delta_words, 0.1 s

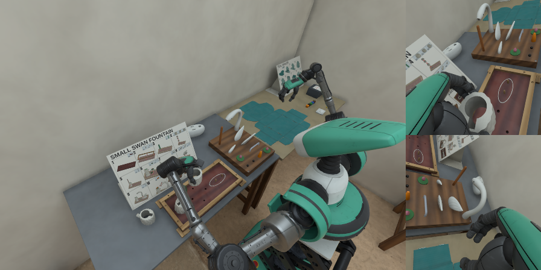R 532 615 1017, 1 100 0, -100 1 -5, 31, tips 15 23 125, 23 69 125, 6 70 125, -10 40 66, -21 39 60. L -7 701 512, 34 94 -1, -5 1 -100, 58, tips 15 -10 124, 24 -85 126, 6 -83 125, -10 -43 56, -22 -42 51. Base. Camera 889, 3 67 74, 100 -4 0

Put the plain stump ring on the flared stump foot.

R right 0 close 1t500500500i500500500m500500500r500500500l500500500 L left 35 up 16 near 23 tipnear 1 cw 9 close 14t501487499i499507500m500506499r500500500l501501501 B500500500
